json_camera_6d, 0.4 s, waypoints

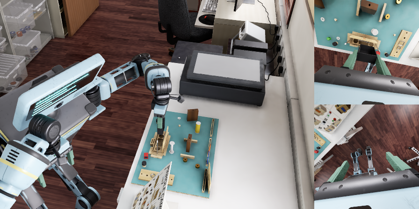R -338 229 1153, -1 76 65, -62 50 -61, 110. L 19 79 1575, -1 77 64, -22 63 -75, 51. Base. Camera 1257, 1 -76 -65
{"right": {"position": [-0.338, 0.229, 1.153], "rotation": [0.787, 0.407, -0.463, -0.616, 0.503, -0.606], "gripper": 0.110}, "left": {"position": [0.019, 0.079, 1.575], "rotation": [0.977, 0.146, -0.158, -0.215, 0.627, -0.749], "gripper": 0.051}, "base": [0.000, 0.000, 0.000]}

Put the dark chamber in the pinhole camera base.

{"right": {"position": [-0.338, 0.229, 1.153], "rotation": [0.787, 0.406, -0.464, -0.616, 0.503, -0.606], "gripper": 0.110}, "left": {"position": [0.014, 0.107, 1.619], "rotation": [0.977, 0.147, -0.152, -0.211, 0.629, -0.748], "gripper": 0.046}, "base": [0.000, 0.000, 0.000]}
